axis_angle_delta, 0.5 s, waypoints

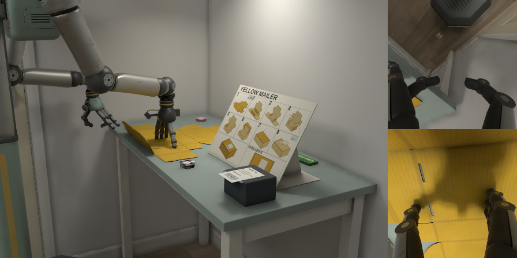R 529 -49 17, 1 0 -100, 8 100 0, 126, tips 0 -75 145, 23 74 147, 0 73 147, -23 74 146. L 321 283 25, 6 -1 -100, -67 74 -5, 43, tips 0 31 129, 23 -101 131, 0 -30 131, -23 -101 131. Base. Camera -198 -1560 526, 48 84 -27, 87 -49 0

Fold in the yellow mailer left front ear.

right position: -0.3 -0.1 -1.2; rotation: -0.32 0.38 0.87 0.4; gripper: 11.5; thumb: 0.0 0.9 0.4; index: 0.0 -0.8 0.3; middle: 0.0 -0.3 0.1; ring: 0.0 -0.1 0.0
left position: 6.5 -0.6 -0.3; rotation: 0.05 -0.02 -1.00 4.6; gripper: 4.3; thumb: 0.0 0.0 0.0; index: 0.0 -0.3 -0.3; middle: 0.0 0.0 0.0; ring: 0.0 -0.2 -0.2
base: 0.0 0.0 0.0
